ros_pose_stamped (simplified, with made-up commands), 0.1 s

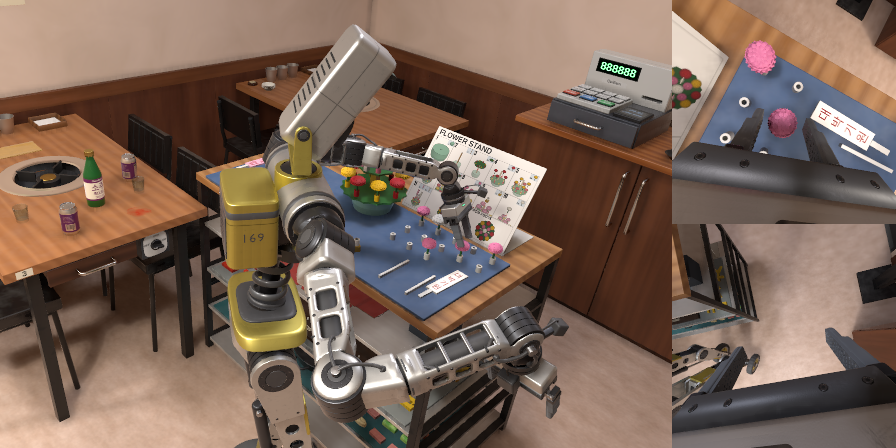R 363 -486 218, 37 21 -91, 49 -87 0, 110. L 599 209 90, 29 -30 -91, -72 -70 0, 55. Base. Camera -209 -1141 1000, 25 83 -51, 97 -25 7
right_pose: {position: {x: 0.3635, y: -0.4864, z: 0.2183}, orientation: {x: -0.945, y: -0.245, z: -0.210, w: 0.055}}
right_gripper: {position: 0.1100}
left_pose: {position: {x: 0.5992, y: 0.2089, z: 0.0903}, orientation: {x: 0.900, y: -0.378, z: 0.198, w: 0.086}}
left_gripper: {position: 0.0554}
base: {forward: 0.0000, left: 0.0000, turn_left: 0.000}

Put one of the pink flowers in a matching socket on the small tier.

left_pose: {position: {x: 0.5992, y: 0.2089, z: 0.0693}, orientation: {x: 0.900, y: -0.378, z: 0.199, w: 0.085}}
